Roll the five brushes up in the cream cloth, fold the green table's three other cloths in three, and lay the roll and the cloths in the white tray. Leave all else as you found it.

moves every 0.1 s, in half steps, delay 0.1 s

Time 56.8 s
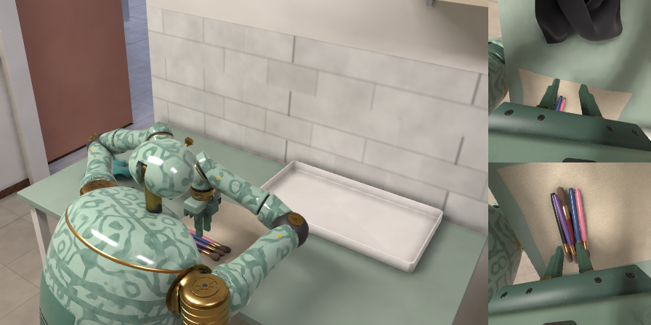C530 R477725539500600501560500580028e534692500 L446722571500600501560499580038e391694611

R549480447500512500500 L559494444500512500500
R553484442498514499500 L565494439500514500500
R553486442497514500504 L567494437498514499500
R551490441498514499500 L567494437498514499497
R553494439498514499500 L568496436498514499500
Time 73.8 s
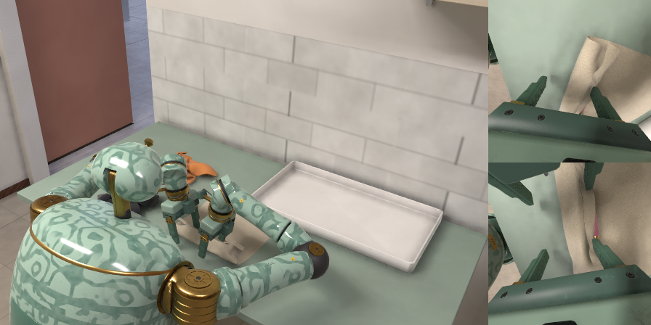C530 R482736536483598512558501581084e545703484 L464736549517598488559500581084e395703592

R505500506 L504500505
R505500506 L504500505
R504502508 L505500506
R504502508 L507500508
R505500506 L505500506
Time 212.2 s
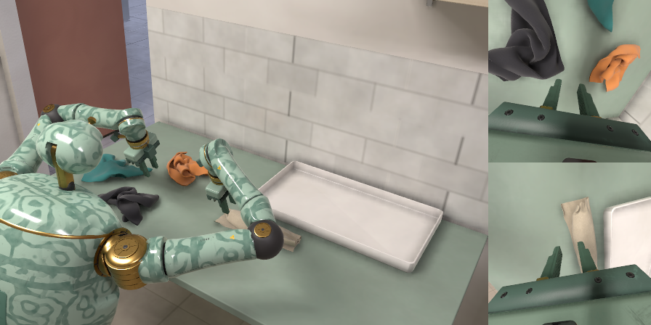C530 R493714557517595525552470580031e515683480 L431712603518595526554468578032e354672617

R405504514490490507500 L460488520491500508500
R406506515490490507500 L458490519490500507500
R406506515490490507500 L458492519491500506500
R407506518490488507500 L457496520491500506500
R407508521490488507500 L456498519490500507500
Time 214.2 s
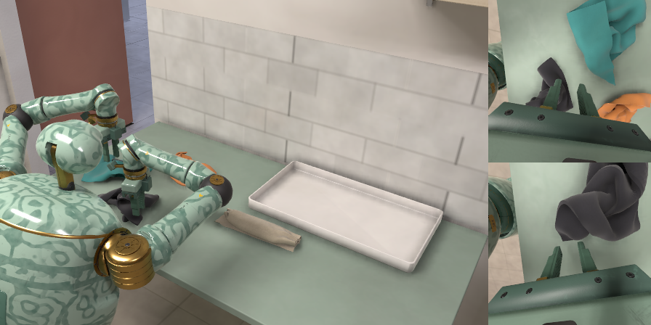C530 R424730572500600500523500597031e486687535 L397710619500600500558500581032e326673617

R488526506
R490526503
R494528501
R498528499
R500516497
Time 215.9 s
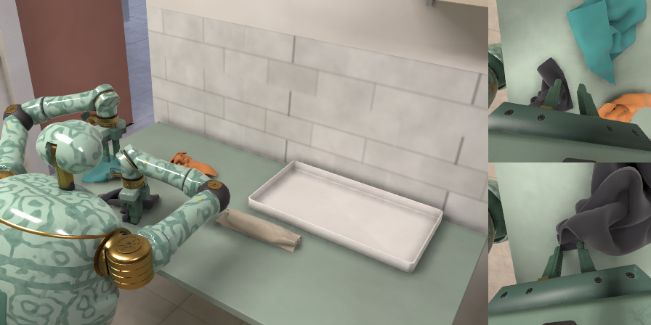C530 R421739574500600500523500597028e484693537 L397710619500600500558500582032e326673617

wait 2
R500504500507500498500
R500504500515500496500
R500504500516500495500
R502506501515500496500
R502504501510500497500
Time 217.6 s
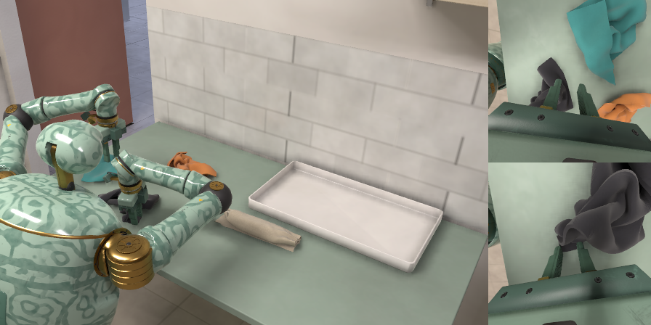C530 R421739574503599513523486596028e485693536 L397710619500600500558500581032e326673617

R500502497
hold
R501504498498500499495
hold
R500504497498500499495
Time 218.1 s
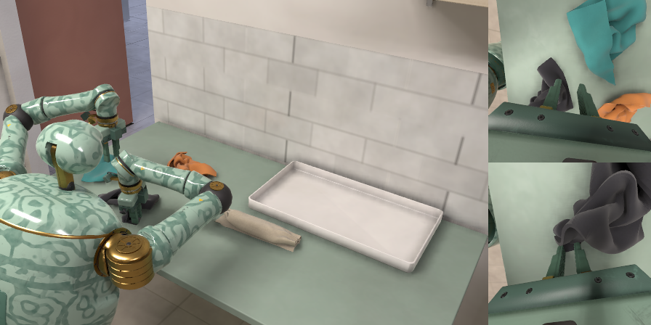C530 R421739574503599514523486596019e486693536 L397710619500600500558500582032e326673617

hold
R500502497500500500496
hold
R500504497497500500497
hold
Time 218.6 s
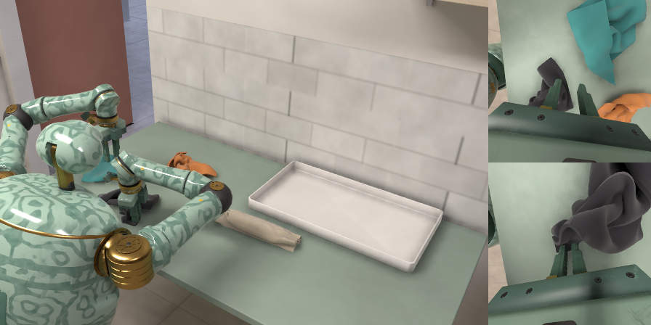C530 R421739574503599514523485596005e486693536 L397710619500600500558500581032e326673617

R500504497498500499505
hold
hold
R501504498498500499497
hold
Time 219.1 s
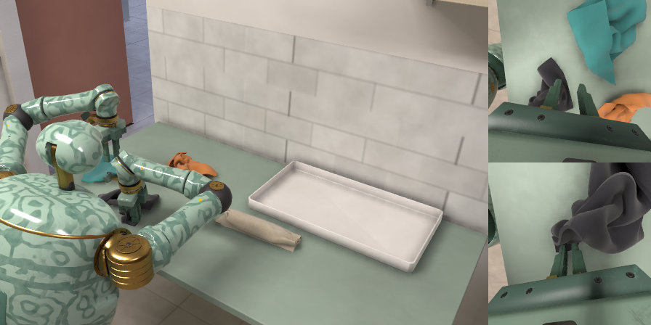C530 R421739574503599514523486596009e485693536 L397710619500600500558500581032e326673617

R500504497499500502505
hold
hold
R501504498498500499497
hold
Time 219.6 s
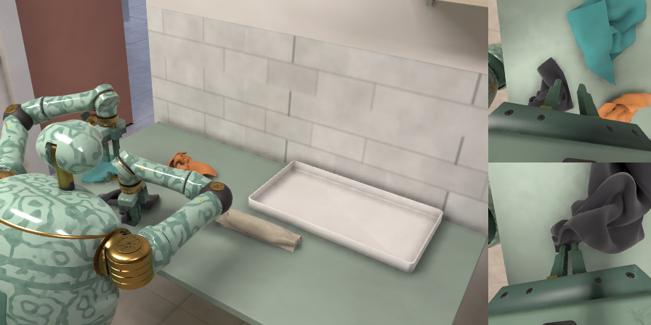C530 R421739574502599514523486596009e486693536 L397710619500600500558500582032e326673617

hold
R500502497498502499504
R500504497498502499495
R500504500
hold
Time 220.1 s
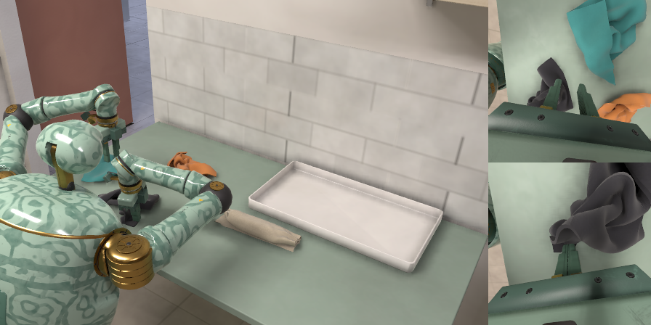C530 R421739574503599513523486596000e486693536 L397710619500600500558500582032e326673617

hold
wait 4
R502502497
R510502493
R514504491
R516502489
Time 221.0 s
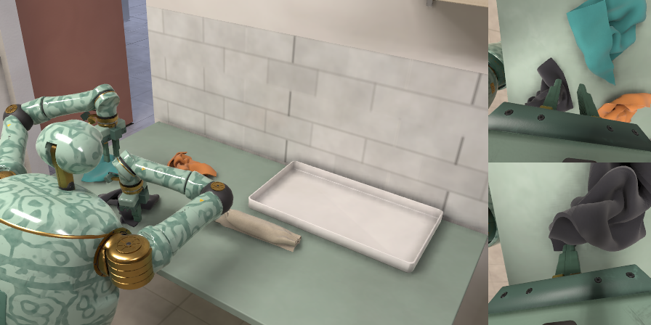C530 R423740573503599513523487596000e486693535 L397710619500600500558500582032e326673617

R514498491
R514500491
R516502489
R514502491
R514502491
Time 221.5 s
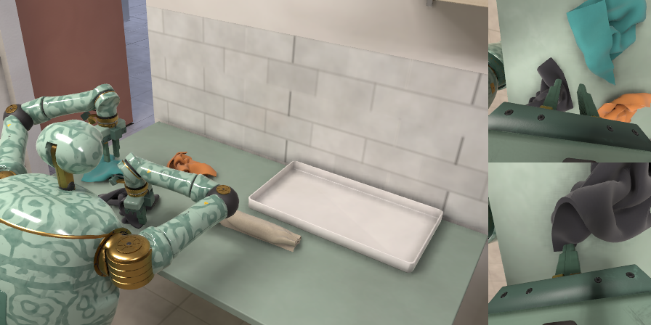C530 R427740571503599513523487596000e490693532 L397710619500600500558500582032e326673617

R514502491
R514500491
R514502491
R516502489
R514502488
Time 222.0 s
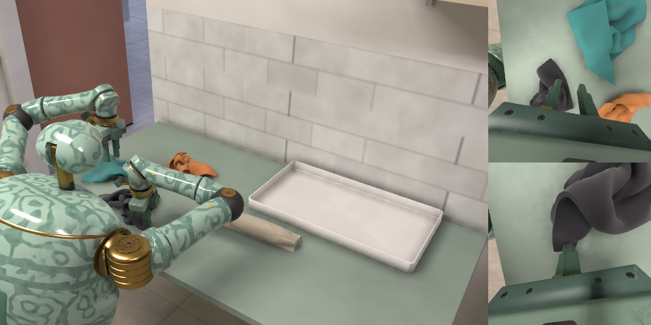C530 R431740569503599513523486596000e494694529 L397710619500600500558500582032e326673617

R516502489
R514502491
R510502493
R505502496
hold
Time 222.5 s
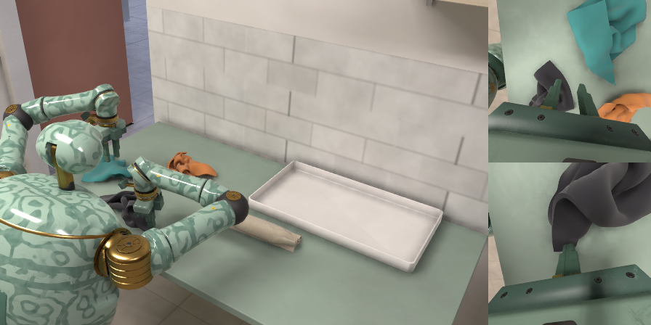C530 R434740567503599513523486596000e497694526 L397710619500600500558500582032e326673617

hold
R501492498500500500510
R501486498497502500508
R498486499496504499500
R497488500494506501507
R497490498494506501500
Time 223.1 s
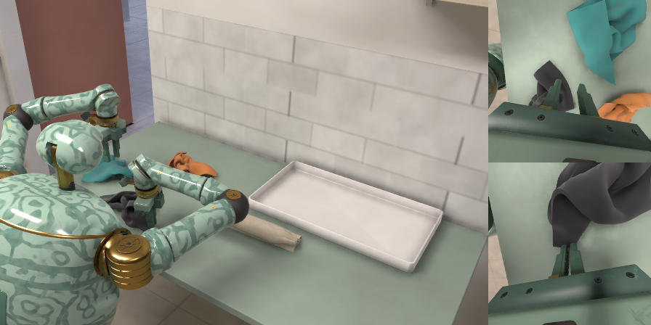C530 R435738567503599511525488596006e497692526 L397710619500600500558500581032e326673617

R495494496494508501507
R494494495493512502500
R492496494492516504508
R490498493490518503500
R489498492490518503500
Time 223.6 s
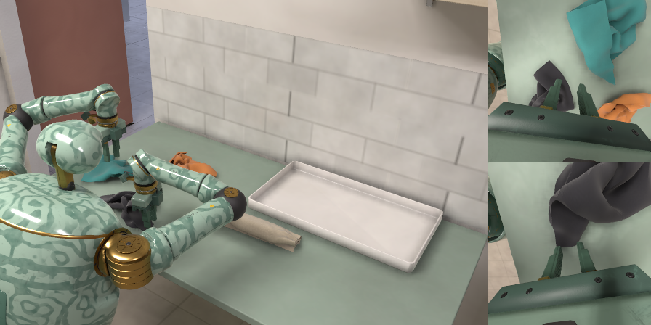C530 R433737566502600505534495594028e495692527 L397710619500600500558500582032e326673617

R492498494495512504500
hold
R500498500500500500500
hold
R500500500
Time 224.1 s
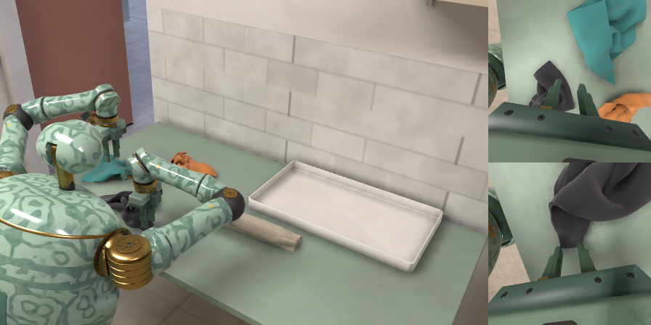C530 R432736565500600500543500590028e494693528 L397710619500600500558500581032e326673617

R497510500
R495518504
R495512504
R497504500
hold
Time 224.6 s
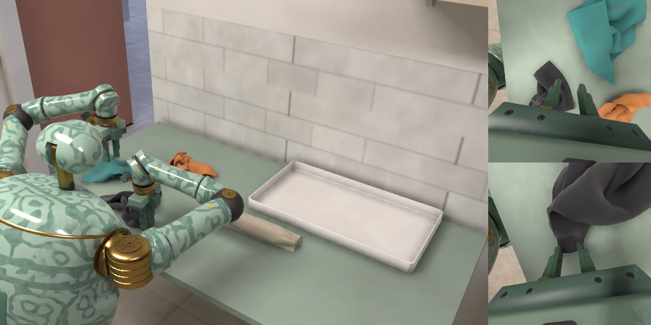C530 R431739566500600500543500590028e493695529 L397710619500600500558500582032e326673617

hold
hold
R498502499
hold
R500504500
R500504500
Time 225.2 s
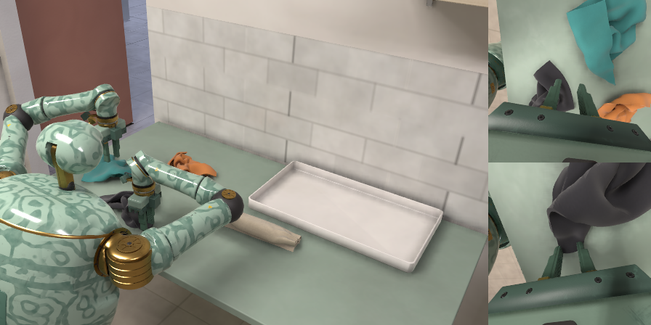C530 R431740566500600500543500591028e493695529 L397710619500600500558500582032e326673617

R501504498
R500500500
R498498499
hold
hold
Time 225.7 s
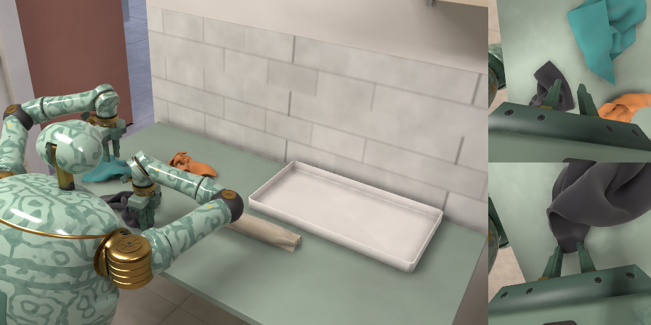C530 R431740566500600500543500591028e493695529 L397710619500600500558500582032e326673617

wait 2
R501490498
R500482500499500502509
R502484504
R504492508500500500514
R504496508
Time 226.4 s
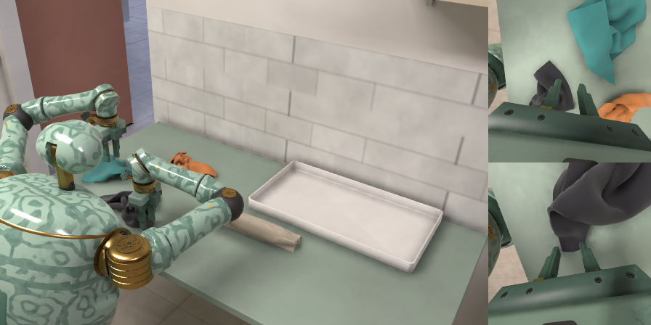C530 R431737566500600500542501591037e493694529 L397710619500600500558500582032e326673617

R504498508
R502502504
R500506500
R500512500
R500516500
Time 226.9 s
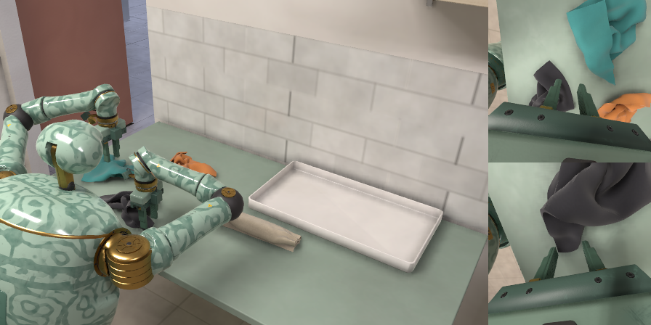C530 R432738568500600500543500590047e493694529 L397710619500600500558500582032e326673617

R498512499
hold
hold
hold
R502498501
R503498502500502500500
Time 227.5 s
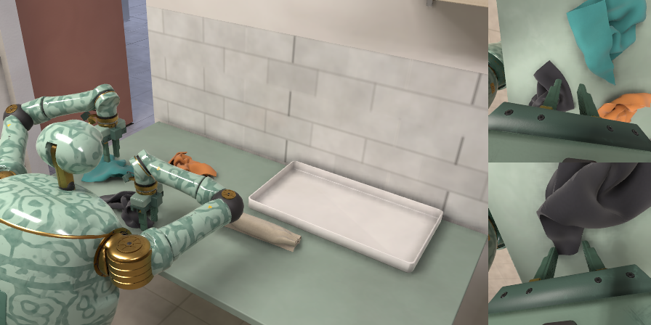C530 R432740568500600500543500590047e493695529 L397710619500600500558500582032e326673617

R502500501
hold
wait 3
R498500499
R498502499
hold
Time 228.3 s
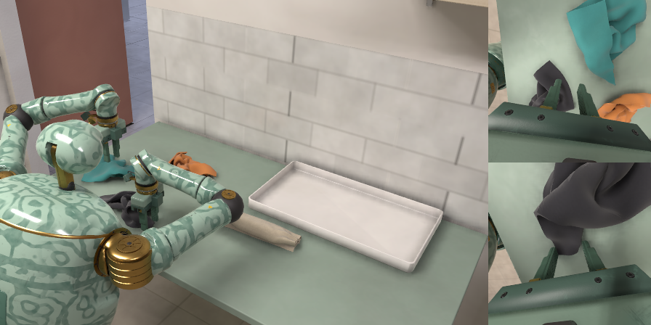C530 R432740568500600500543500590047e493695529 L397710619500600500558500582032e326673617

R500502500
R500502500
R498502499500500500495
hold
hold
R500502500
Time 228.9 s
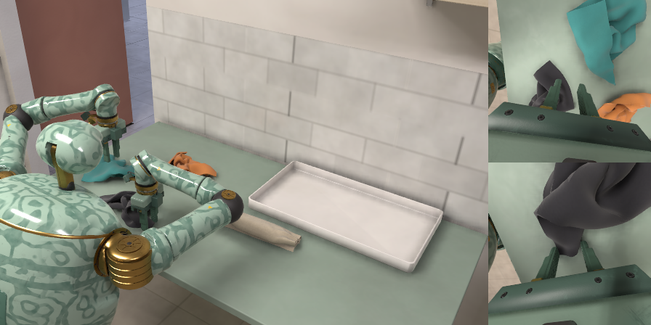C530 R432741568500600499543501590043e493695529 L397710619500600500558500582032e326673617

R500502500501500498494
hold
hold
hold
R500502500500500500495
hold
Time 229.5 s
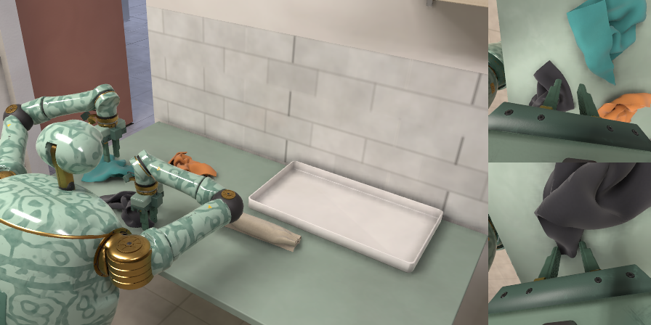C530 R432741568500600500543500590037e493695529 L397710619500600500558500582032e326673617

hold
hold
R500502500501500498494
hold
hold
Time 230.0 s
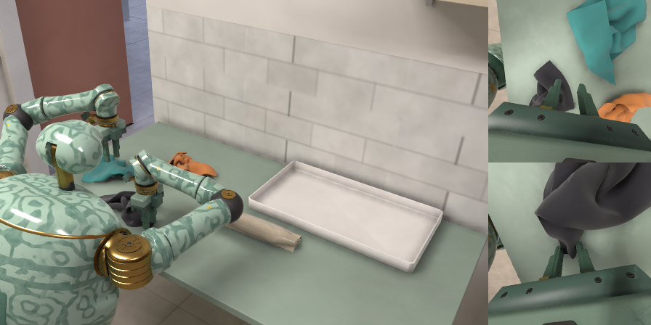C530 R432741568500600500543500590026e493695529 L397710619500600500558500582032e326673617

hold
R500502500500500500495
hold
hold
hold
R501502498500500500494
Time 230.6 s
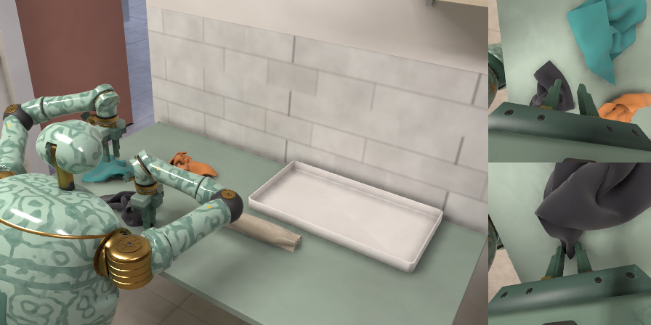C530 R432741568500600499543501590021e493695529 L397710619500600500558500582032e326673617

hold
hold
hold
R500504500501500498494
hold
R500502500
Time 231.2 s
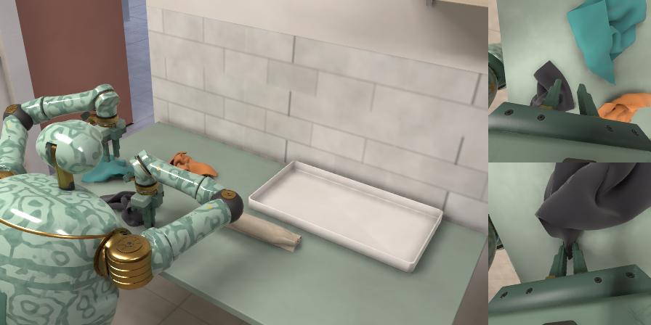C530 R432741568500600500543500590012e493695529 L397710619500600500558500582032e326673617

R500502500500500500500
R500502500500500500495
hold
hold
hold
hold
hold
hold
hold
R498504499
hold
R500502497
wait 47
R501490498500502500500 L491500498495500494503
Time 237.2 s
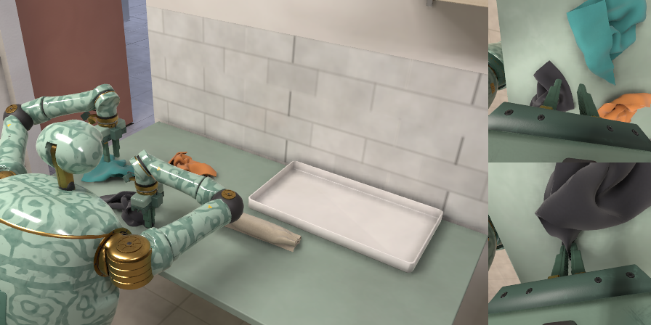C530 R432741568500600500543500590007e493695529 L397710619500600500558500582032e326673617

R502474497 L481502498491500486506
R502456497500502500500 L470504497486500479500
R504442498500504500500 L466504495482500474509
R507430498500504500500 L474504491482500474500
R506424499500504500500 L484504488482500477500
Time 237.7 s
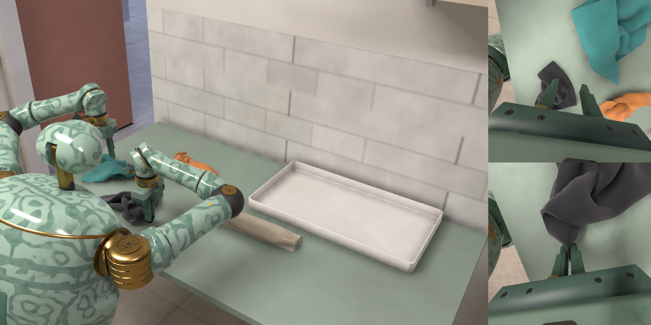C530 R433732568500600500545500589007e494690529 L391711618515598490558500581041e314680616

R506422499500506500500 L491504488486500479500
R506422502500506500500 L496504489487500480500
R506422502500504500500 L498502489486500482500
R506424502500504500500 L498502489488500483500
R506424502501504498500 L497504490489500484500
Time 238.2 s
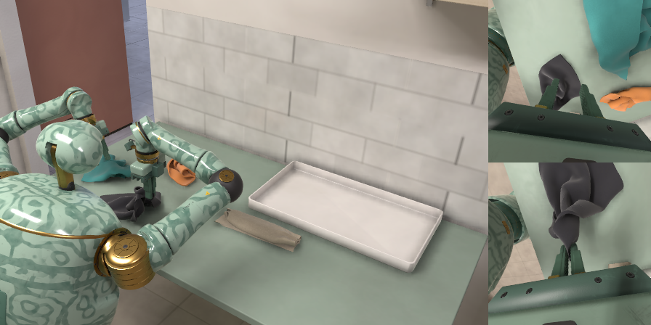C530 R435711568499600500549500587007e492675527 L389712615533591476558500581041e304687613

R506422502501506498500 L497502490489500484500
R506422505500506500500 L498500493490500487500
R506422505500504500500 L498500493491500488500
R508422506500504500500 L498502493491500488500
R508422506500504500500 L498502493493500490500
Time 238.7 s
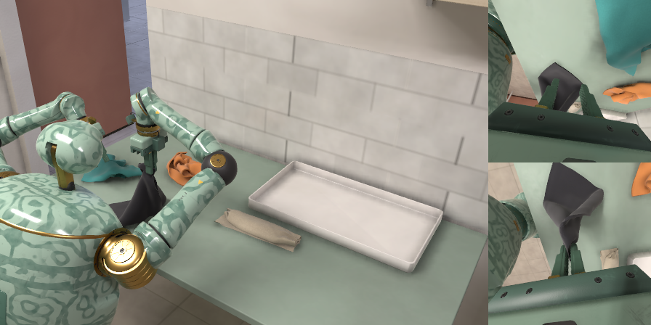C530 R437690569500600500553500585007e488660523 L389713613545583468558500581041e298691610

R508424506500504500500 L499502494494500491500
R508424506500506500500 L501502496496500492500
R508422506 L501500496496500495500
R508424506501504498500 L500500497496500495500
R505440506501504498500 L500500497
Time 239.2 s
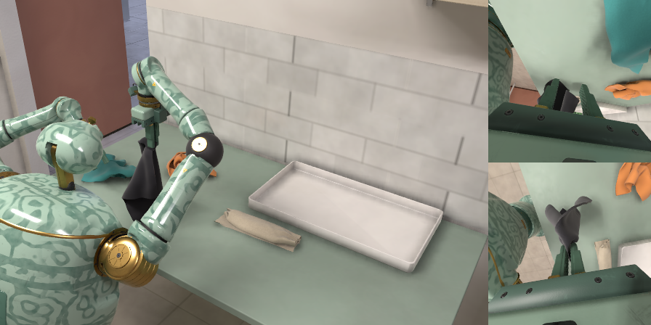C530 R439669571499600500556501583007e478645518 L389713612551578464558500581041e295693608

R502460504
R502480501500502500500
hold
L500500497
hold
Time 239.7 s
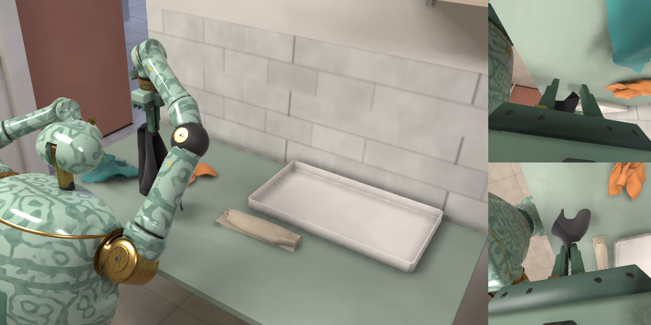C530 R440659572500600500558500581007e471638515 L389714612552577463558500581041e295693608

hold
hold
hold
hold
hold
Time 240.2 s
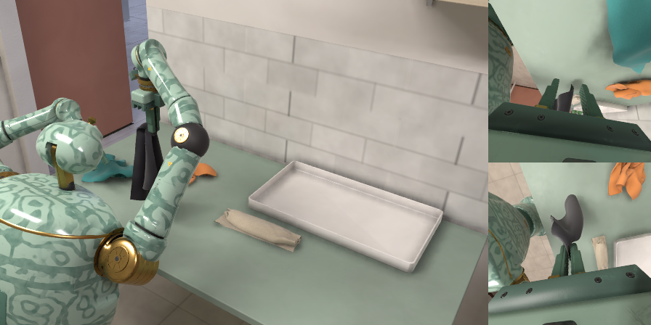C530 R440659572500600500558500581007e471638515 L389714612552577463558500581041e294693608

hold
hold
hold
hold
hold
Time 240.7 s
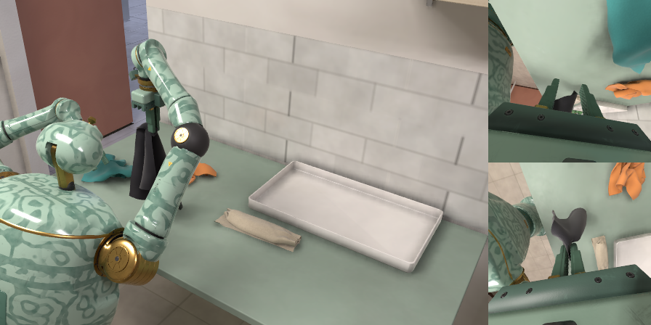C530 R440659572500600500558500581007e471638515 L389714612552577463558500581041e294693608

hold
hold
hold
hold
hold
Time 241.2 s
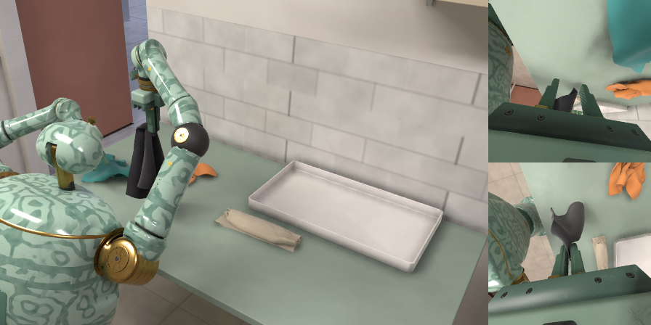C530 R440659572500600500558500581007e471638515 L389714612552577463558500581041e294693608

hold
hold
hold
hold
hold
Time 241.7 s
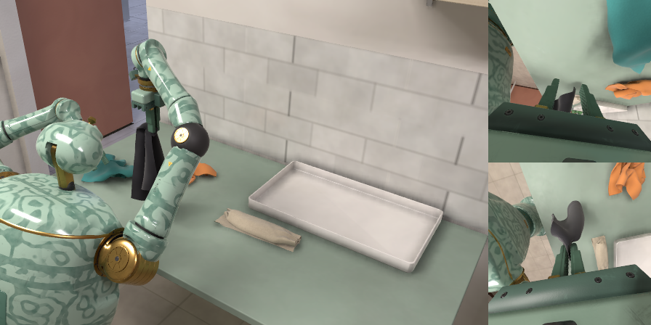C530 R440659572500600500558500581007e471638515 L389714612552577463558500581041e294693608

hold
hold
hold
hold
hold
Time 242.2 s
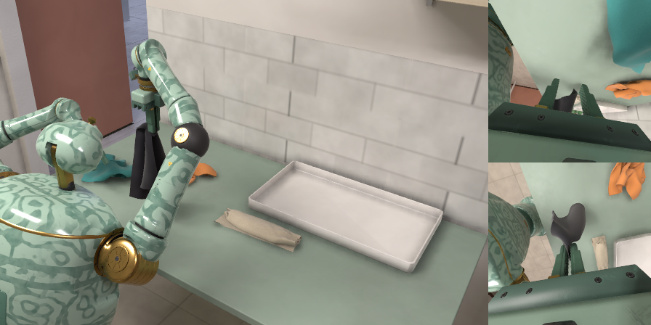C530 R440659572500600500558500581007e471638515 L389714612552577463558500581041e294693608

hold
hold
hold
hold
hold
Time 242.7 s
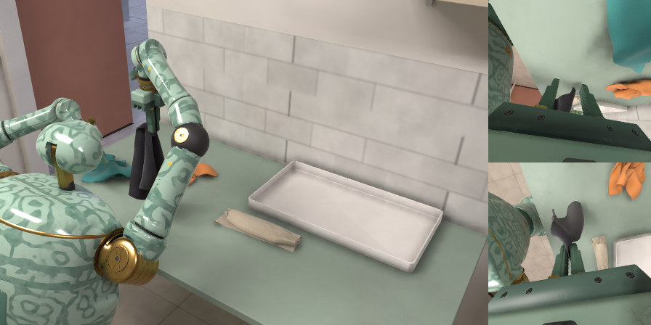C530 R440659572500600500558500581007e471638515 L389714612552577463558500581041e294693608

hold
hold
hold
hold
hold
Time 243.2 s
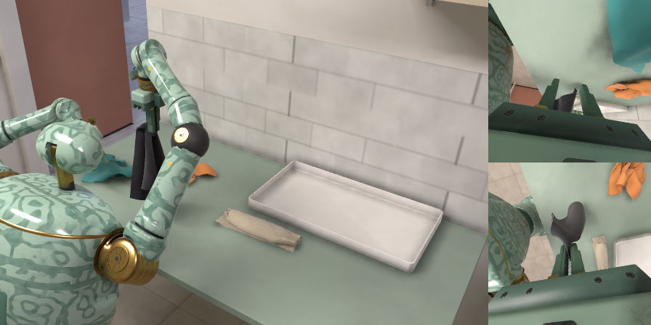C530 R440659572500600500558500581007e471638515 L389714612552577463558500581041e294693608

hold
hold
hold
hold
hold
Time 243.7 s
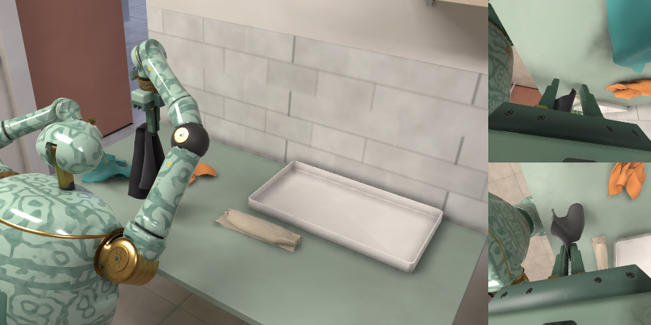C530 R440659572500600500558500581007e471638515 L389714612552577463558500581041e294693608

hold
hold
hold
hold
hold
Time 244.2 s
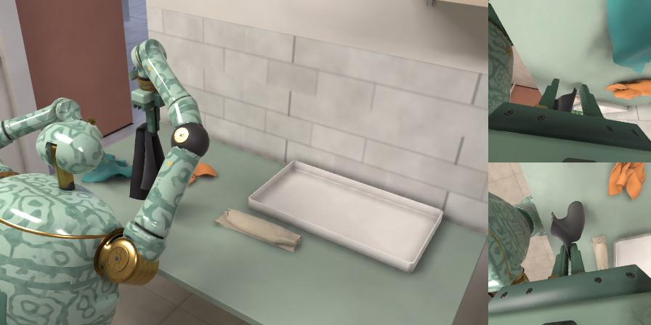C530 R440659572500600500558500581007e471638515 L389714612552577463558500581041e294693608

hold
hold
hold
hold
hold
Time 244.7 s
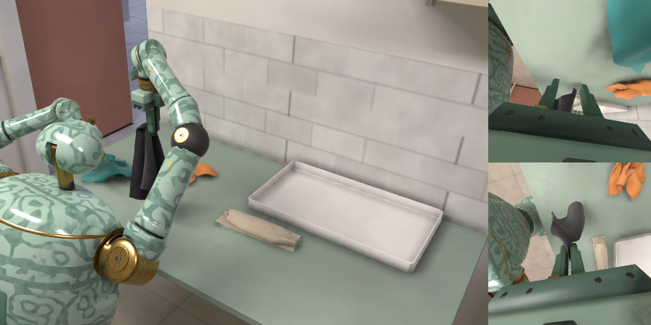C530 R440659572500600500558500581007e471638515 L389714612552577463558500581041e294693608

hold
hold
hold
hold
hold
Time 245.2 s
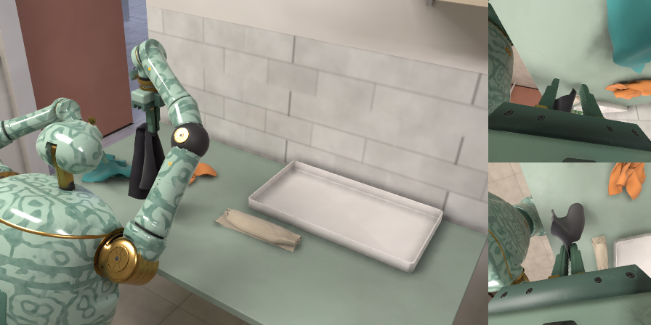C530 R440659572500600500558500581007e471638515 L389714612552577463558500581041e294693608

hold
hold
hold
hold
hold
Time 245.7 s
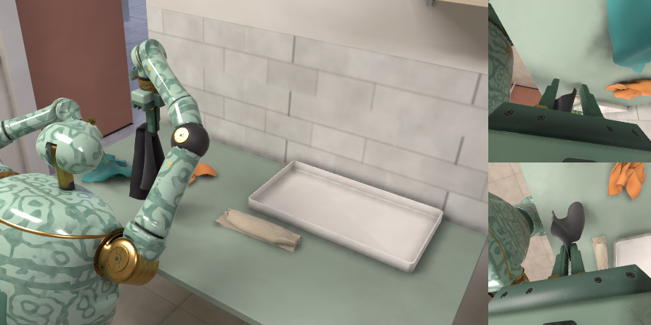C530 R440659572500600500558500581007e471638515 L389714612552577463558500581041e294693608

hold
hold
hold
hold
hold
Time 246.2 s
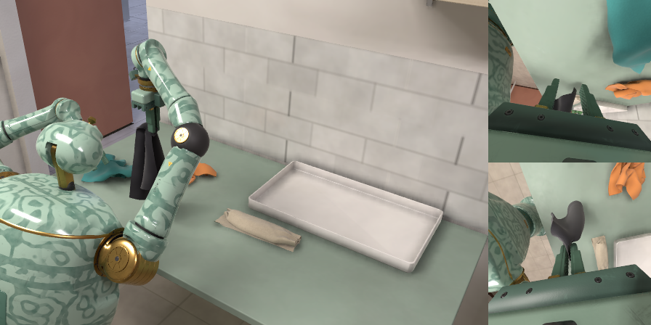C530 R440659572500600500558500581007e471638515 L389714612552577463558500581041e294693608

hold
hold
hold
hold
hold
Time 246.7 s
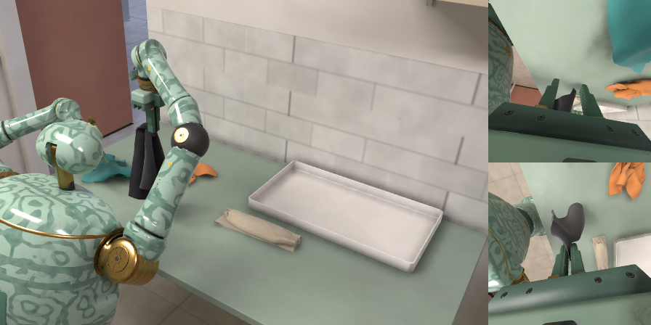C530 R440659572500600500558500581007e471638515 L389714612552577463558500581041e294693608

hold
R501498498500498500500 L500498500
R501496498500492500500 L503496500497500498500
R501496496500484500500 L507492498495500494500
R501496496500474500500 L514488495494500491500
